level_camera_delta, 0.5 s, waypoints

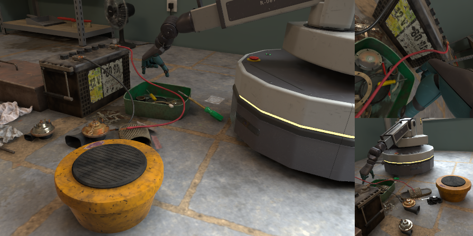R -86 384 1190, 19 95 23, -91 8 41, 65, tips 15 -10 122, 16 103 119, 6 36 87, -9 31 78, -19 32 70. Camera 517, 1 45 89, 100 -3 0

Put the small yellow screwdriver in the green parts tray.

R500395495500500500501t500500500i500500500m500500500r500500499l501500499
